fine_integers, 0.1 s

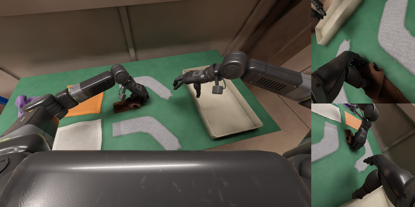R 375 -156 971, 0 1 -100, 44 90 1, 96, tips 15 -15 121, 21 105 124, 4 109 124, -13 109 120, -28 107 100. L 394 106 845, -1 25 -97, -5 97 25, 52, tips 15 -13 125, 21 -80 125, 4 -80 125, -13 -81 122, -27 -83 110. Base. Head 0 60. Camera 65 -1 1406, 48 0 -88, 0 -100 0
37470,-15585,97079,-7104,-30573,-138,9600,1537,-1516,12135,2060,10549,12420,403,10922,12376,-1250,10932,12036,-2795,10717,10032,39408,10615,84525,771,-31098,-3883,5217,1493,-1295,12484,2087,-8008,12547,381,-8017,12534,-1269,-8119,12177,-2724,-8316,10970,0,0,0,-1,10514

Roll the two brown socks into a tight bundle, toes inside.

37491,-15590,97072,-7105,-30579,-124,9600,1604,-1576,12105,2091,10898,12257,411,10887,12347,-1244,10913,12049,-2784,10750,10068,39419,10699,84492,771,-31097,-3868,5184,1484,-1325,12404,2084,-8026,12548,386,-8003,12531,-1266,-8136,12179,-2717,-8334,10967,-5,-20,0,1,10512
